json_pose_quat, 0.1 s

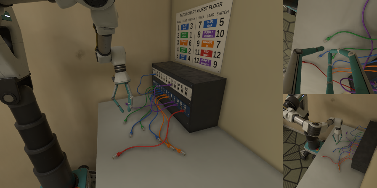R 475 -52 902, 4 -23 -97, 100 -1 4, 15, tips 0 -29 200, 6 3 200, -6 3 200. Base. Camera 395 -685 1262, 22 89 -40, 96 -27 -6
{"arm": {"position": [0.475, -0.052, 0.902], "rotation": [0.098, 0.708, 0.696, -0.068], "gripper": 0.015, "thumb": [0.000, -0.029, 0.200], "index": [0.006, 0.003, 0.200], "middle": [-0.006, 0.003, 0.200]}, "base": [0.000, 0.000, 0.000]}

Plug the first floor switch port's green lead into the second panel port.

{"arm": {"position": [0.463, -0.067, 0.893], "rotation": [0.090, 0.744, 0.659, -0.068], "middle": [-0.005, 0.003, 0.200]}}
